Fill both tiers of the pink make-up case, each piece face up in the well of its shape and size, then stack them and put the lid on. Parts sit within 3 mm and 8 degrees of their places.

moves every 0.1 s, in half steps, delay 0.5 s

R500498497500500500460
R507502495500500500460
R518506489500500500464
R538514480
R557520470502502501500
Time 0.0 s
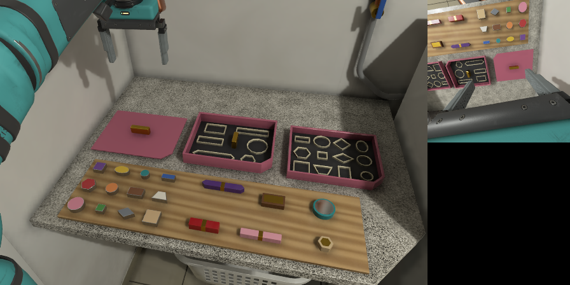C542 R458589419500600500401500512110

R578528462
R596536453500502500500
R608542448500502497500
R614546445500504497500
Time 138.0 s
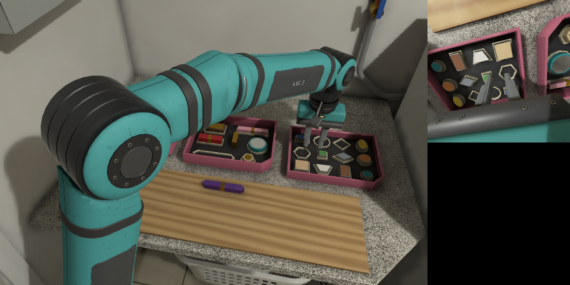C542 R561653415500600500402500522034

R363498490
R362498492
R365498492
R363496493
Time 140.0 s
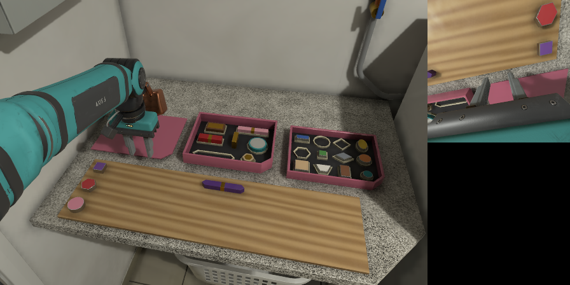C542 R445652409501600500402501522040

R464516498
hold
hold
R498498499
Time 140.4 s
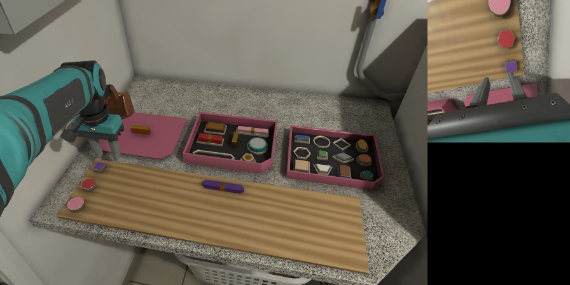C542 R425653408501600500402501522040

hold
hold
R500514500
R498528499
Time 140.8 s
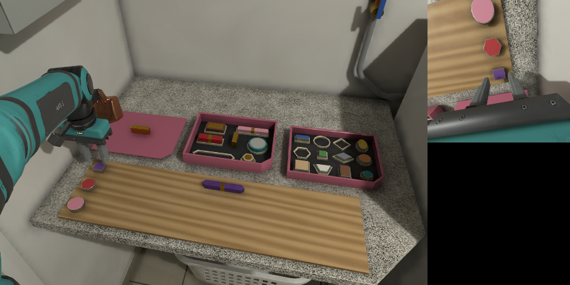C542 R420655408500600500402500522040

R498536499
R498530499
R501520498
R501512498
R500506500
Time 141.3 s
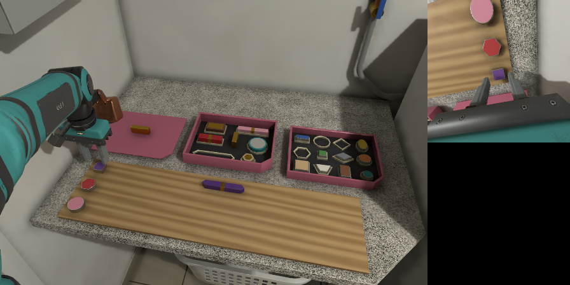C542 R420658408500600500402500522040

hold
hold
hold
R500498497500500500479
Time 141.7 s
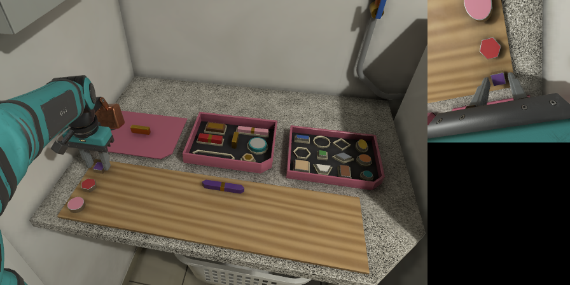C542 R420662408500600500402500522040

hold
hold
hold
R501488498
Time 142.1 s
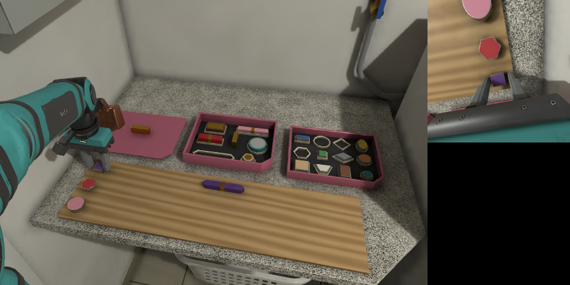C542 R420663408500600500402500522040

R501474498
R508456499
R526440501500496500500
R556440503500490500500
R593450509500486500500
R621470512500484500500
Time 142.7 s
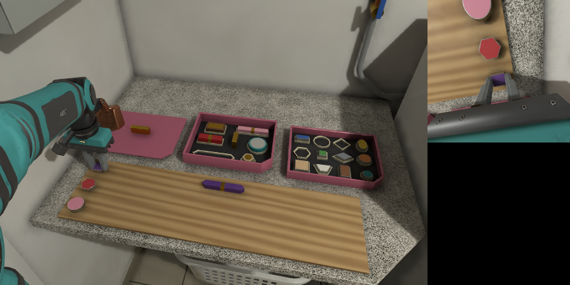C542 R420662408500600500402500522027

R639484514500482500500
R644494514501482498500
R644498514500482497500
R644498514500482497500
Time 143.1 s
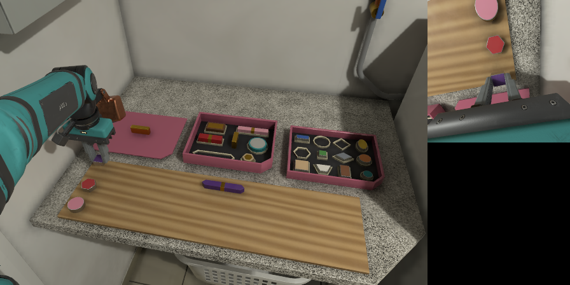C542 R424654408500600500402500520027

R644498514500482497500
R644500514501482498500
R644500514501482498500
R644500514500482497500
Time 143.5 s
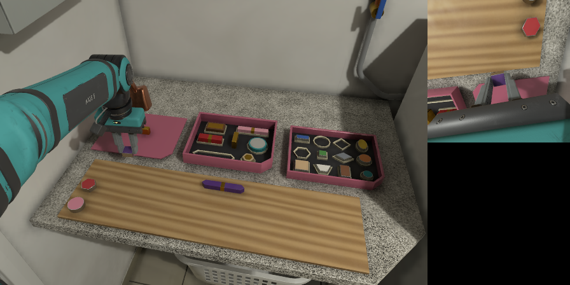C542 R448650411499600500400499509027

R644500514500482497500
R643500515500482497500
R644500514500480497500
R643498515500480497500
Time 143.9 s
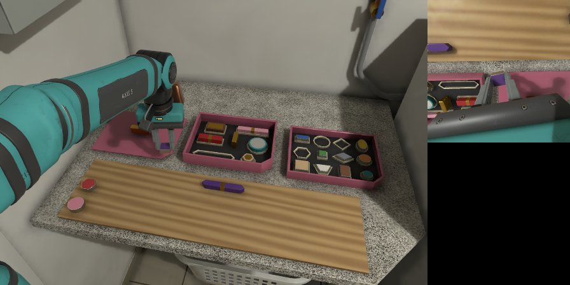C542 R472650414499600500400499498027

R644498514500482497500
R641500514501482498500
R641500514500482500500
R641500514500482500500
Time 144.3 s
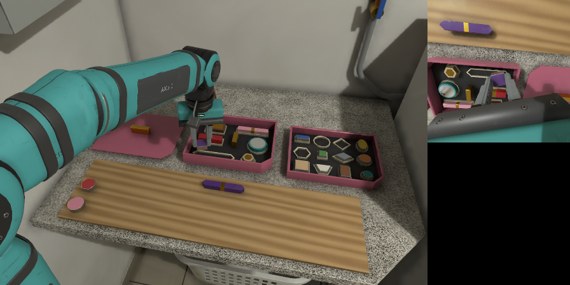C542 R497650416499600500401499488027

R643498515500482497500
R643498515500482497500
R641498514500482497500
R641498514500482497500
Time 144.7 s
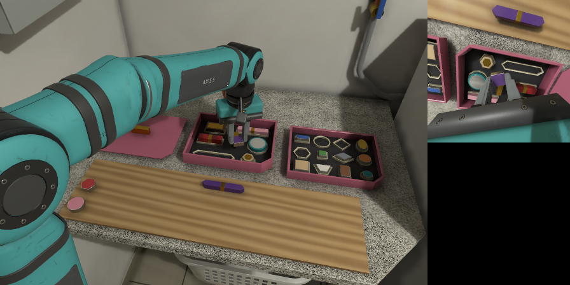C542 R521650419499600500403499477027

R641498514501482498500
R641498514501482498500
R639500514500482500500
R630506512498482499500
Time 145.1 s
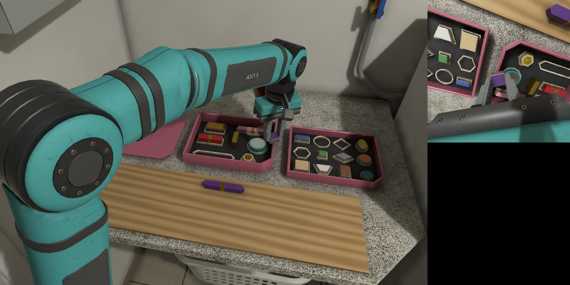C542 R546650422499600500406499466027

R614514511498484499500
R587522509500486497500
R556526506501490498500
R527522502
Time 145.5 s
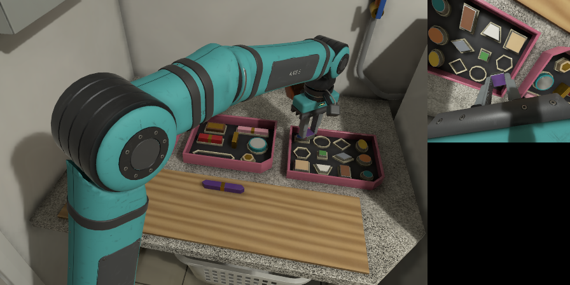C542 R567650424499600501409500458027

R510512498
hold
hold
hold
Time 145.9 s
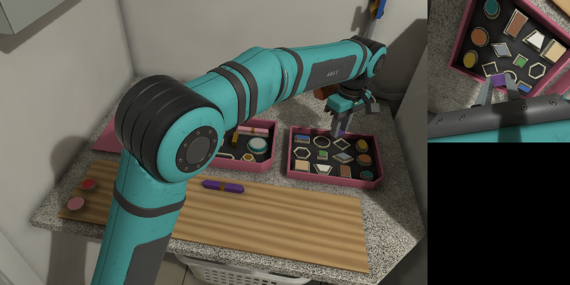C542 R589654426499600500414499448027

R498508499
R497518500
R497526500
R497522500
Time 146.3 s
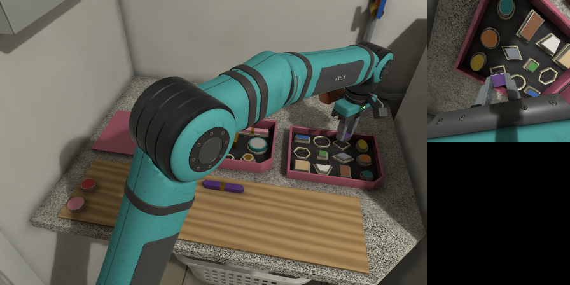C542 R592656426500600500415500447027

R498516499
R498512499
R498510499
R497508497
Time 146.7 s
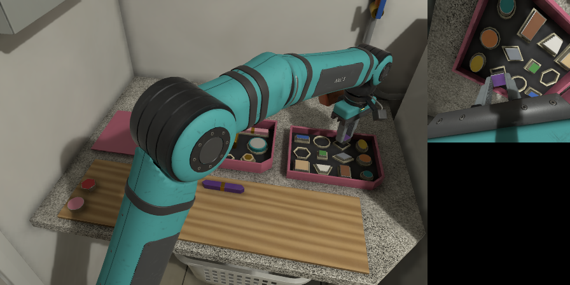C542 R592659426500600500415500447027

R497504497
hold
hold
R498496499
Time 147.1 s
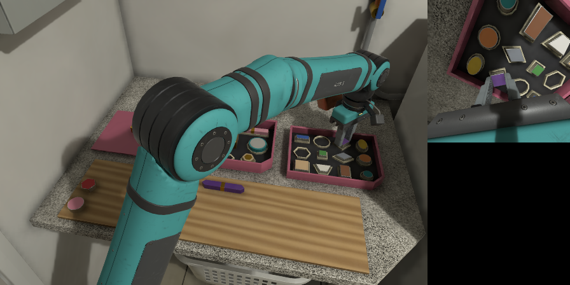C542 R592662427500600500415500447027

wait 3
R498496499500500500510
R498496499500500500507
hold
hold
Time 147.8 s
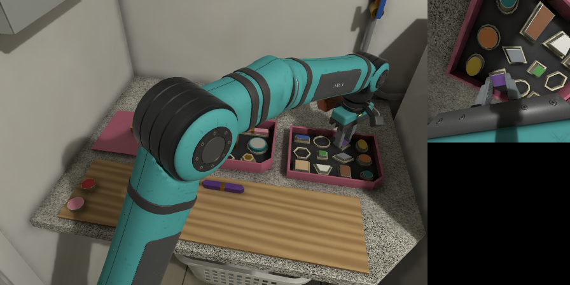C542 R592663427500600500415500447027

hold
R497484497
R497468497
R481450494500504500500
R462444491500508500500
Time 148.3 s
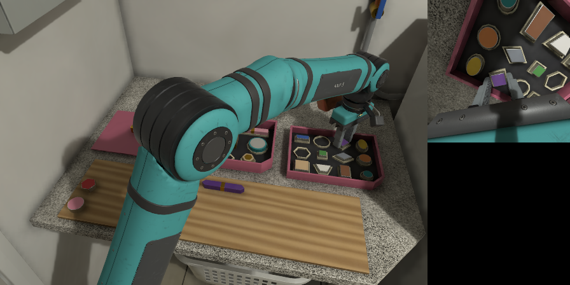C542 R592663427500600500415500447034

R427452484500514500500
R396464479500520500513
R375480474500524500500
R366488474500526500500
R366496472500526500500
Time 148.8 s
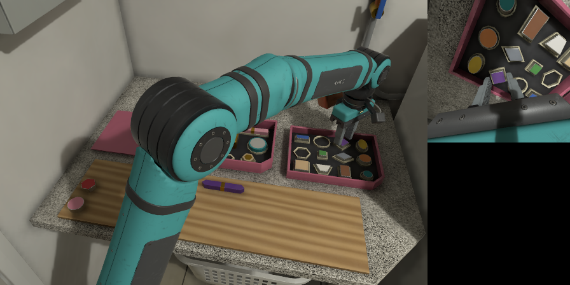C542 R590658426499600500415500448034

R365496473500524500500
R363498472500524500500
R363496472500524500500
R363496472500526500500
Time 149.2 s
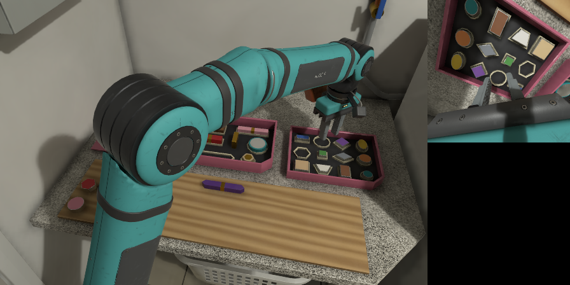C542 R574652423500600500409500458034

R366496472502526501500
R365496473500526503500
R365498473500524503500
R365498473500524500500
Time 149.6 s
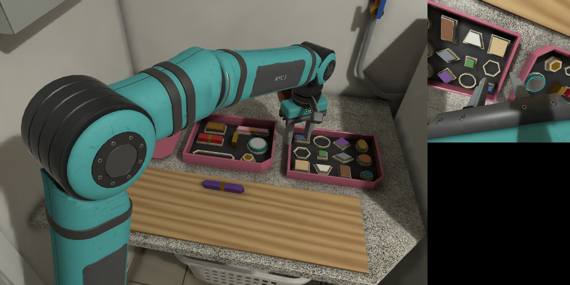C542 R551652418500600500404500472047

R365498470500524500500
R365496470500526500500
R366496472500526503500
R365496473500526503500
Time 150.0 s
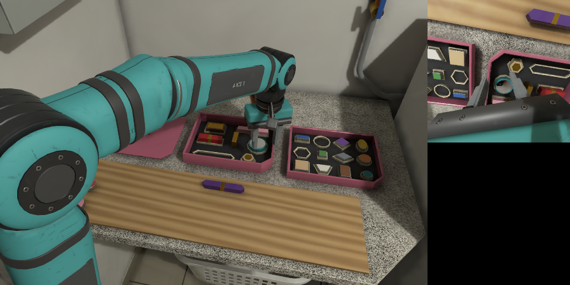C542 R528652414500600500401500487047

R365498473502524501500
R365498473500524500500
R366498472500524500500
R366498472499526502500
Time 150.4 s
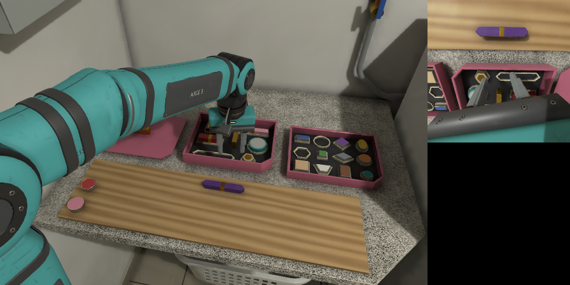C542 R505652409501600500400501502047

R366496472500526503500
R365496473500526503500
R365496473502524501500
R365498473502524501500
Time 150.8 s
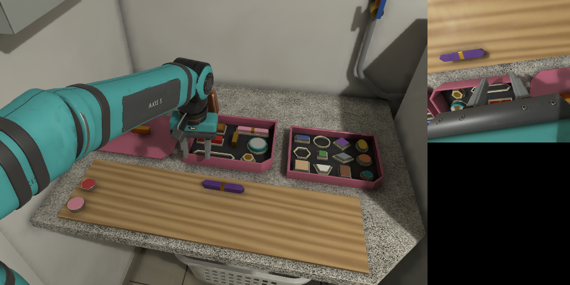C542 R482652405501600500401501517047

R365498473502524501500
R366498472500526503500
R368498473499526502500
R379502475499524502500
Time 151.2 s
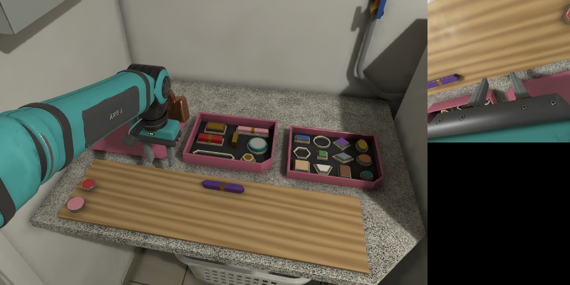C542 R462652401500600500405500530047

R392508478499522502500
R421514485500516503500
R445518490500512503500
R473514495
